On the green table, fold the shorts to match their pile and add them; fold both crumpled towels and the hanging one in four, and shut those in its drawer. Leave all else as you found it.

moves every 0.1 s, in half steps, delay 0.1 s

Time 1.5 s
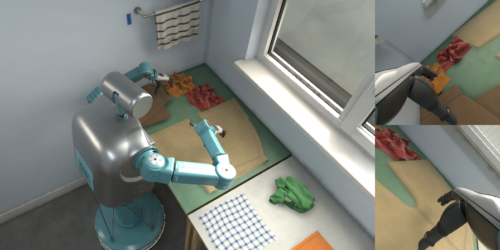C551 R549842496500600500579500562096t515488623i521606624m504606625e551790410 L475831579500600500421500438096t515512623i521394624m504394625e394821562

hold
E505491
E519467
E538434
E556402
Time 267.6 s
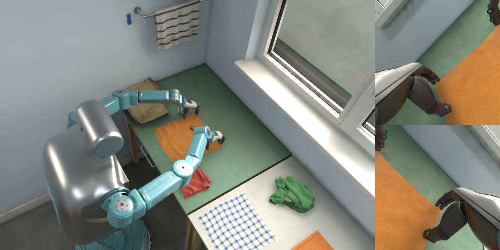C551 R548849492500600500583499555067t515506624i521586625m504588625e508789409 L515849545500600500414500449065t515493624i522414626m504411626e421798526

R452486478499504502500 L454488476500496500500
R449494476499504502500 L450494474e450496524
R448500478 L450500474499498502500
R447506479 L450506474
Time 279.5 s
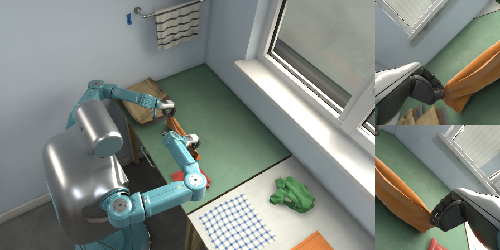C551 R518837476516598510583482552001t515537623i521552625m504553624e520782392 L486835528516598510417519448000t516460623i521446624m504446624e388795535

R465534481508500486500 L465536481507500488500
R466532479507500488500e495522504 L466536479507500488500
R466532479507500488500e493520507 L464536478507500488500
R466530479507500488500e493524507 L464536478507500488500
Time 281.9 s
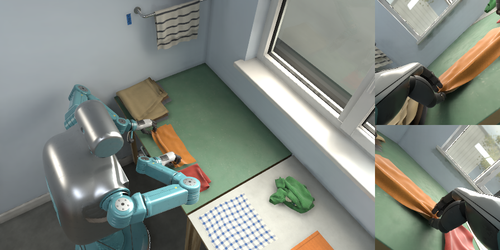C551 R496851462533592520578461549031t515524624i521570626m504570625e515798395 L462852514533592520422539451029t515475624i521430626m504432625e367800531

Rt500495500m500506500
Lt500504500
Rt500498500 Lt500504500
hold
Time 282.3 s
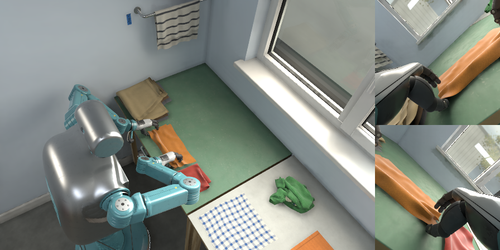C551 R496851462533592520578461549046t515517624i521578625m504577625e515797395 L462851514533592520422539451045t515482624i521422625m504422625e367800531

Lt500504500
R498500499t500497500 L498500499t500504500
Rt500497501 Lt500505500
R498498499498498503500 L498500499498500503500
R497498498495498509500 L498498499495500509500t501504500e507488507
R497496498492500514500 L497494498492500514500
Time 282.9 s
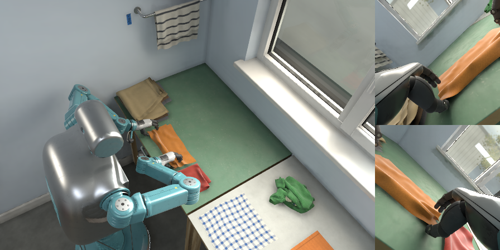C551 R495851462531593519579463550048t515515625i521578625m504577625e515797395 L462851513531593519421537450048t515485624i521422625m504422625e367798531

R497492498491500515500t500500499e506486494 L497492498491500515500t501500500
R498488499492500514500t500501499e505484496 L497490498492500514500t500498500
R500486500493500512500e506486494 L500486500493500512500t499497500
R502480501491500515500t500501500e510484492 L502480501491500515500
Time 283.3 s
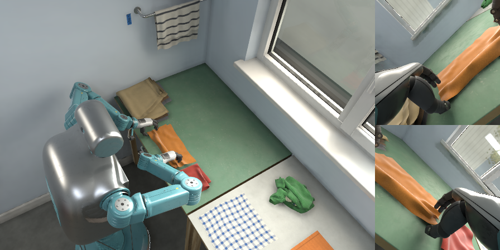C551 R494849461522597513582475552048t515515624i521578625m504577625e517794393 L461850513522597513418525448049t516486624i521422625m504422625e369796532

R503472502489500519500e511478490 L503470502488500520500
R507462504486500522500 L507462504486500522500t500499500
R510458506486500522500 L510460506486500522500
R510464506490500517500 L510466506490500517500
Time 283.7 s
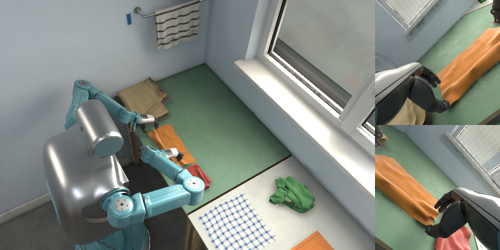C551 R495843461508600505584491553047t515516624i521578625m504577625e519789391 L461843513508600505416509447047t515484624i521422625m504422625e373792534

R509474505493500512500 L509472505493500512500
R505486503 L505484503496500507500
hold
hold
